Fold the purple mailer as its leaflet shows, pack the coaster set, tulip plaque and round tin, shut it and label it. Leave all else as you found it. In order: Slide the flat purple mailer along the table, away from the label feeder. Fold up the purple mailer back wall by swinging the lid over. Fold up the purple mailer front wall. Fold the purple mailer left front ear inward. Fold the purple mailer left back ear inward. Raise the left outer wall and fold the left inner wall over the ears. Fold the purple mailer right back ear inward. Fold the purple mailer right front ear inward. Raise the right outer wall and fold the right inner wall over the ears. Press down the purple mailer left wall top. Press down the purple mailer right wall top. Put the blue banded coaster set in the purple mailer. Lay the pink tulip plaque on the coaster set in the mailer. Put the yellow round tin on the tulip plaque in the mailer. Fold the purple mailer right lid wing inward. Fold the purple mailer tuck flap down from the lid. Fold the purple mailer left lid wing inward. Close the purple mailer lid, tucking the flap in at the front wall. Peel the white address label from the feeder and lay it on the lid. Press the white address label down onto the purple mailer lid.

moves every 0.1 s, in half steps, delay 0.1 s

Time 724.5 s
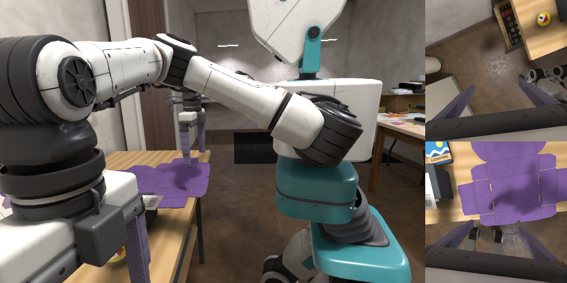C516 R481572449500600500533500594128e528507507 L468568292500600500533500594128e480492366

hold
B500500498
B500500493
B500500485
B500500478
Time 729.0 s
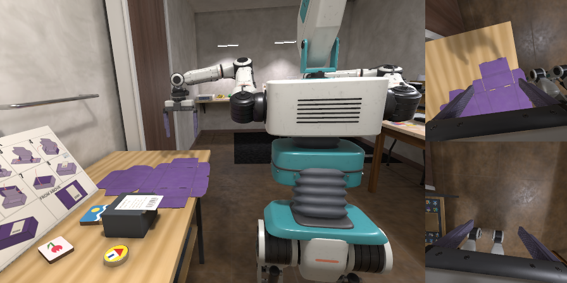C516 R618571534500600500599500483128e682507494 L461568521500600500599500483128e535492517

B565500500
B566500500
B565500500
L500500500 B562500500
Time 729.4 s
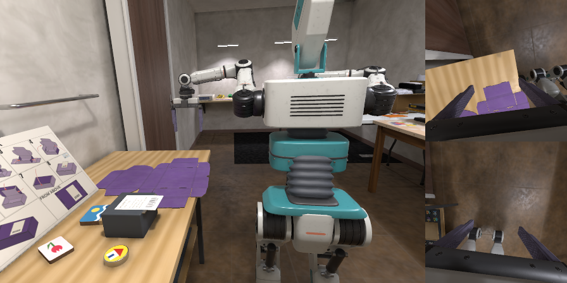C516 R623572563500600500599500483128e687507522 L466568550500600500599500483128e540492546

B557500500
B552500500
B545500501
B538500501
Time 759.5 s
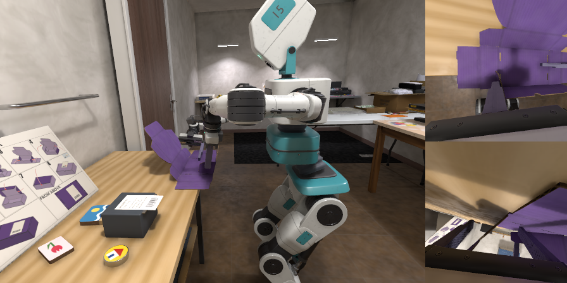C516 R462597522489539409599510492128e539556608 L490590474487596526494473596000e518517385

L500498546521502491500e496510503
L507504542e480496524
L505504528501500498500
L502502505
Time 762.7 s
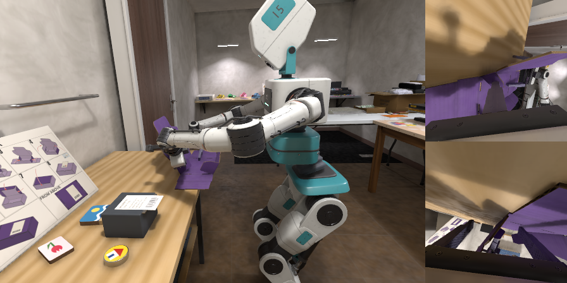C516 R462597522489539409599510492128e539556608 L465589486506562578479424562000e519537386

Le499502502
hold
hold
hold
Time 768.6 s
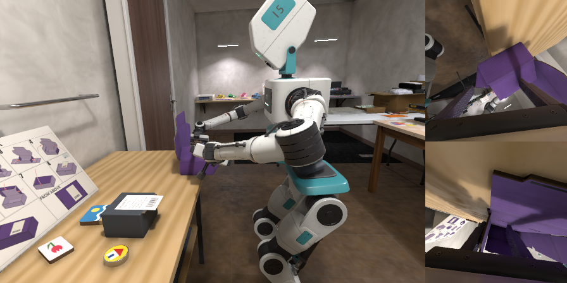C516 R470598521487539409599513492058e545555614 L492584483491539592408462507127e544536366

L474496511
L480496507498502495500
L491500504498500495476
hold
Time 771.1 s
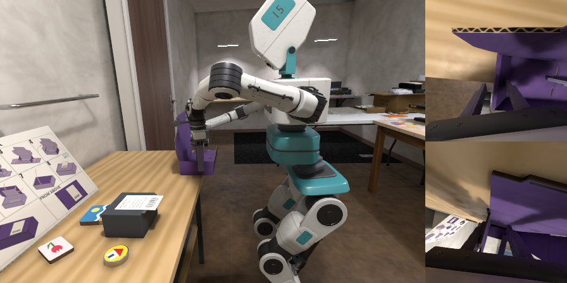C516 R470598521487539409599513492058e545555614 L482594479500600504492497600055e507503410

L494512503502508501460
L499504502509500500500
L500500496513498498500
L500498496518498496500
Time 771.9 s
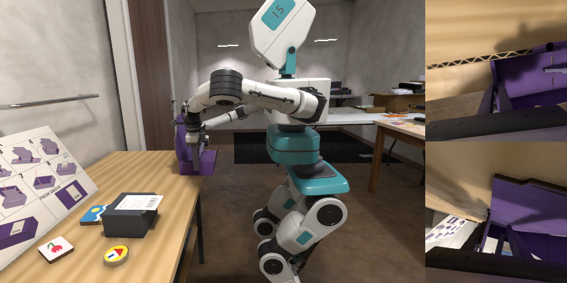C516 R470598521488539409599513492058e545555614 L479595479501599512509488599012e508507406

R495478552506500497500 L501504503488500501500
R494482565503500490500 L501506503486498501500
R494498574501500485500 L501506503488498501500
R493502576501500485500 L501506503496500500500
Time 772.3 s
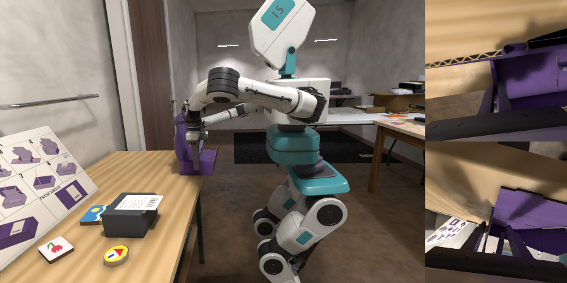C516 R470595531489543410599509492058e546552616 L479595479500600502508498600009e506505411

R496502557502500488500
R499502527
hold
hold
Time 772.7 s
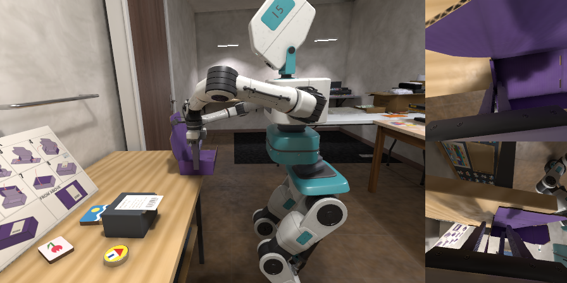C516 R469595543493544410600500492058e546550617 L479595479500600500508500600008e506504413

hold
hold
hold
R501500498
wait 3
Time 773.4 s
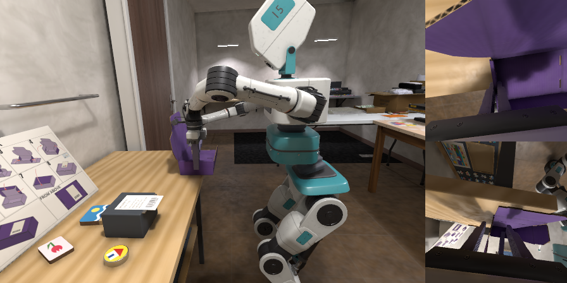C516 R469595543493544411600500492058e546550617 L479595479500600500509500600008e506504413

R521500502e517488516 L501510503
R543500500498502499500 L501514503
R550498491 L501516503
R549498476
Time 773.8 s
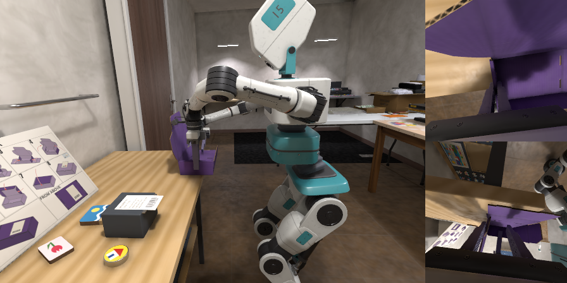C516 R475595543492544410600500491059e550549620 L479595479500600500509500600008e506504413

R541496458500504500500
R528496444500508500500
R510500439501510498500
R491502441501512498500
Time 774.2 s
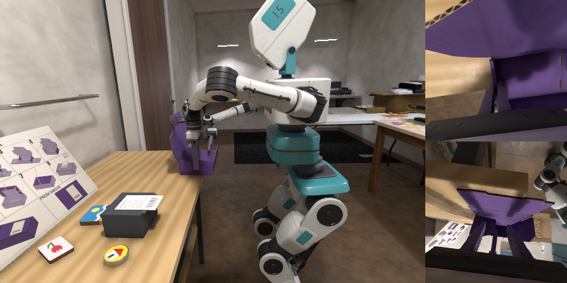C516 R483594533488544411599500487058e557548624 L479595480500600500509500600008e506505413

R474502447500512500500
R465504459498510499500
R462506473498508499500
R463506485500506500500
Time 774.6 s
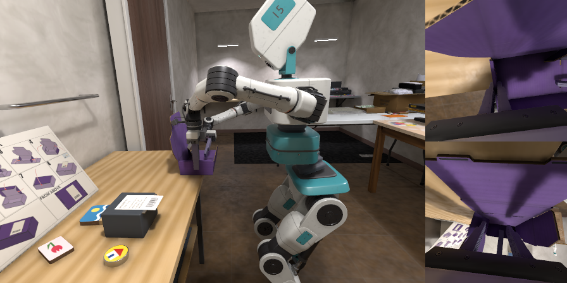C516 R477595523480544412598500478058e553549622 L479595480500600500508500600008e506505413

R476504494
R495500502500500500460
R518498517500496500460
R540496540500490500460
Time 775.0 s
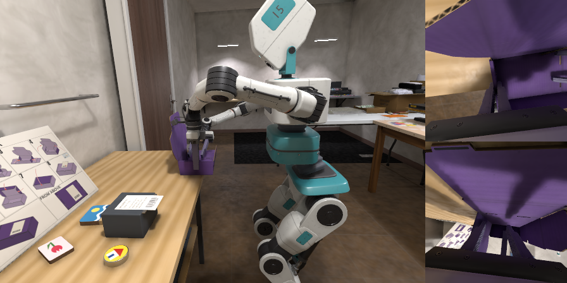C516 R475595522480544412597500477058e550550619 L479595480500600500507500600008e506505413

R542500573500482500500e533484523
R539504596500476500460
R543504598500482500478
R553502588
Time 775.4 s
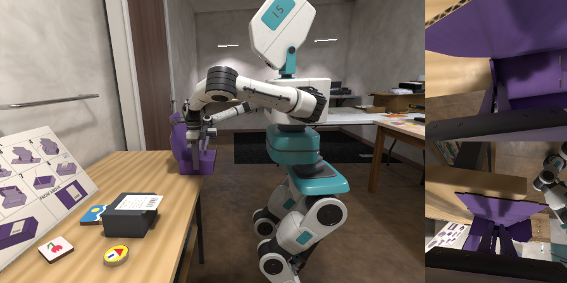C516 R484595539491544411599500490018e557548624 L479595480500600500508500600008e506505413

R564502571
R573502551
R580502520
R581504489
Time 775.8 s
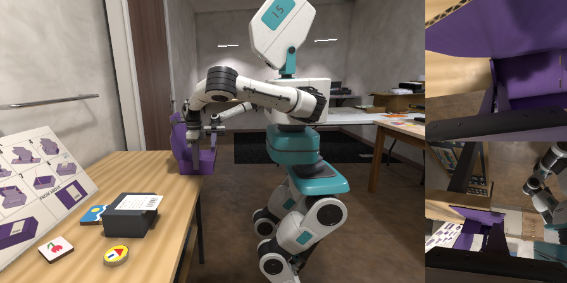C516 R499595552492544411600500491000e571542630 L479595480500600500508500600008e506505413

R554506447
R518504421
R477500449
R450496491
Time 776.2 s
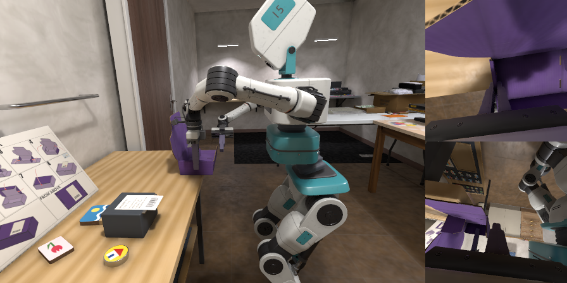C516 R508596541492544411600500492000e578539632 L479595480500600500508500600008e506505413

R438496501e452516488 L502516501500500500500
R438496489
R445496468500496500500
R456498451500492500500
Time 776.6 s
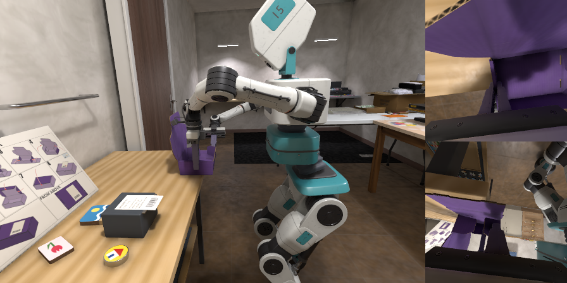C516 R496595539493544410600500493000e568544629 L479595480500600500507500600008e506505414

R474500447500488500500
R491502450500488500500
R508502452500488500500
R519502456500490500500
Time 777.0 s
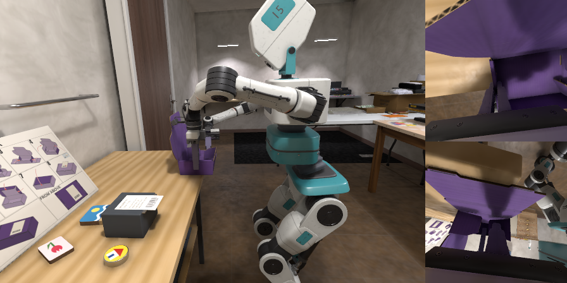C516 R491594527502544410600500502000e556549623 L479595480500600500508500600008e506505414

R528504465500492500500
R528504477
R518502487500498500500
R506502497
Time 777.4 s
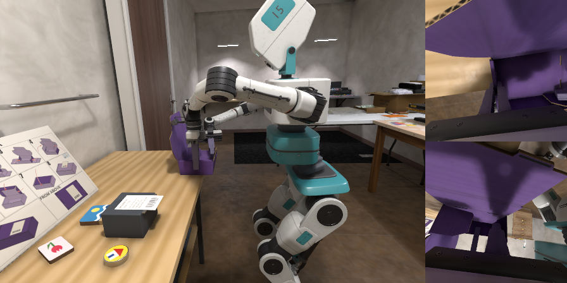C516 R497595521506544410600500507000e554550622 L479595480500600500510500600008e506505414

hold
R501502498
hold
hold
R480500528500506500500
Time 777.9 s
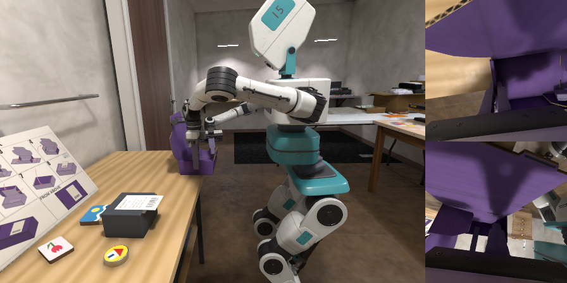C516 R497595521506544410600500507000e554550622 L479595480500600500510500599008e506505414

R464498562500514500500
R483496591500520500500
R510496603500522500500e574458540
R518498598509514500500e564454532
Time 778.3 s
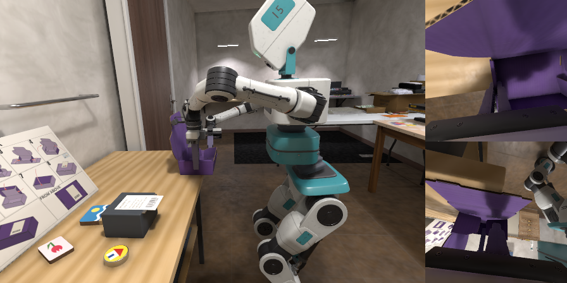C516 R494594536496544410600500496000e560548625 L479595480500600500509500600008e506505414

R515500590517504498500
R515502585520500497500
R515504585522498498500
R515504585522498498500
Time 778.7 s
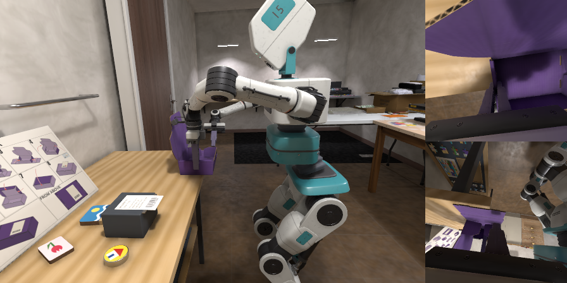C516 R498594556492555417600500491000e572539631 L479595480500600500509500600008e506505414

R512502579520500497500
R508502548513500498500
hold
R498500499
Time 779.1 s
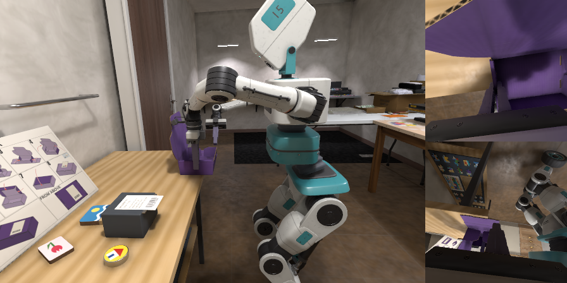C516 R500594570493564424600500491000e577535632 L479595480500600500509500600008e506505414

hold
hold
hold
R499526502
R499552502
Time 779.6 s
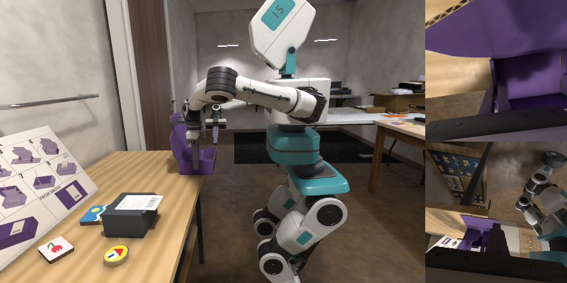C516 R500594570494564424600500492000e577535632 L479595480500600500509500600008e506505414

R499562502
R501556498500502500500
R498540483
R496524466
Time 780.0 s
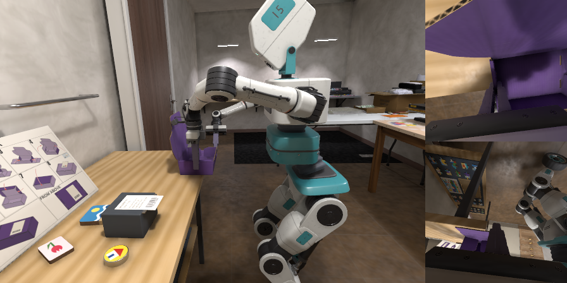C516 R500606570493564423600500491000e575538631 L479595480500600500509500600008e506505414

R496518457
R497512460
R498486478
R499456497
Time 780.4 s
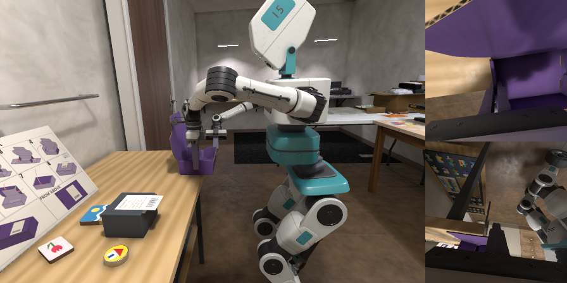C516 R500610561493564424600500491000e573541631 L479595480500600500509500600008e506505414

R497430501
R497418494
R498416478
R496422466503498499540
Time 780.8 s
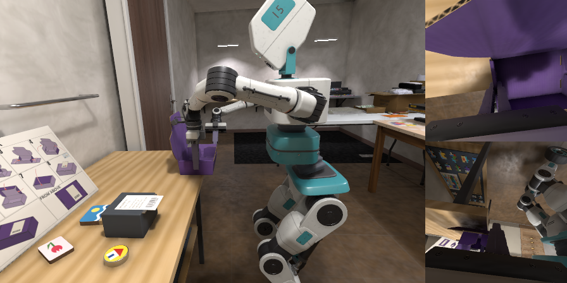C516 R500596560493564424600500491000e575537632 L479595480500600500509500600008e506505414

R495434454513496500540e474482497
R495446443525492504540e456488492
R491460441534478516540e433492485
R488472446539464525539e414494474 Le498500504
